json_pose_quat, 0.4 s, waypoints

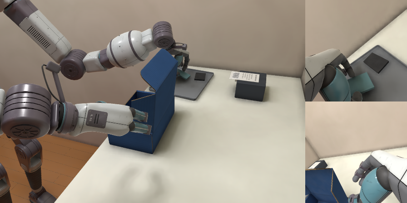R 847 38 986, -16 75 -64, 98 22 1, 34, tips 22 30 153, 30 85 155, 6 85 154. L 687 626 828, 1 0 -100, 1 -100 0, 26, tips 25 -26 133, 25 -90 135, 9 -55 81. Base. Camera 1195 -364 1370, -48 70 -53, 84 54 -5
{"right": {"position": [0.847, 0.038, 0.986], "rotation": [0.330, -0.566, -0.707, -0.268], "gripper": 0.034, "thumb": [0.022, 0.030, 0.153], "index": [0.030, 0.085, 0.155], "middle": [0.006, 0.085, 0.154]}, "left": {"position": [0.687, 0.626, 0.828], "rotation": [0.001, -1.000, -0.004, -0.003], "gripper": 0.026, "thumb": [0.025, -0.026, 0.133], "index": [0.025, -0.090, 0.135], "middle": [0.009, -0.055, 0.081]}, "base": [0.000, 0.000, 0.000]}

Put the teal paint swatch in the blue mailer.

{"right": {"position": [0.846, 0.037, 0.986], "index": [0.030, 0.085, 0.154]}, "left": {"position": [0.692, 0.535, 0.915], "rotation": [0.002, -1.000, 0.013, -0.002], "gripper": 0.011, "thumb": [0.024, -0.029, 0.132], "index": [0.025, -0.085, 0.134]}}
